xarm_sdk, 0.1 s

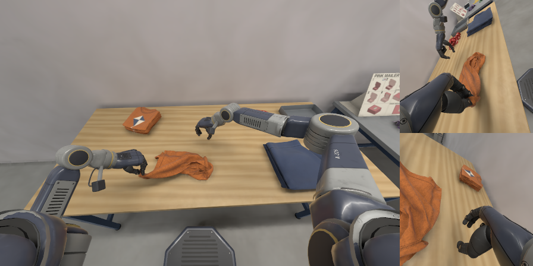R 585 -24 941, 0 0 -100, 56 83 0, 41, tips 15 19 124, 24 75 125, 6 75 125, -10 40 66, -21 39 59. L 359 249 972, 0 -1 -100, -56 83 -1, 0, tips 15 -41 125, 24 -50 126, 6 -47 126, -10 -43 56, -22 -42 51. Base. Head 0 49. Camera 112 0 1504, 66 0 -75, 0 -100 0
right.set_servo_cartesian([585.2, -24.1, 941.5, -179.9, 0.2, 145.7])
right.set_gripper_position(361)
right.move_thumb(15.2, 18.8, 124.2)
right.move_index(23.6, 74.6, 125.2)
right.move_middle(6.5, 74.6, 125.0)
right.move_ring(-10.0, 40.3, 65.7)
right.move_little(-21.5, 38.8, 59.3)
left.set_servo_cartesian([359.4, 248.7, 971.9, -179.7, -0.2, -145.8])
left.set_gripper_position(0)
left.move_thumb(14.9, -41.5, 124.8)
left.move_index(24.2, -49.5, 125.5)
left.move_middle(6.1, -47.2, 125.5)
left.move_ring(-10.2, -43.1, 55.9)
left.move_little(-22.0, -41.5, 50.7)
base.move(0.0, 0.0, 0.0)
head.move(-0.1, 48.8)

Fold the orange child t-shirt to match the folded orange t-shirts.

right.set_servo_cartesian([579.9, 3.2, 940.5, -179.9, 0.2, 148.6])
right.set_gripper_position(210)
right.move_thumb(15.7, 29.0, 122.7)
right.move_index(23.1, 69.6, 124.7)
right.move_middle(6.5, 69.6, 124.0)
right.move_ring(-10.0, 40.3, 64.8)
right.move_little(-21.3, 39.3, 58.4)
left.set_servo_cartesian([359.4, 249.3, 971.8, -179.7, -0.2, -145.8])
left.move_thumb(21.4, -83.3, 99.3)
left.move_index(17.0, -28.0, 114.3)
left.move_middle(3.3, -27.6, 112.2)
left.move_ring(-10.7, -42.6, 55.4)
left.move_little(-21.5, -41.3, 51.1)
base.move(0.0, -0.1, 0.0)
head.move(0.1, 48.8)
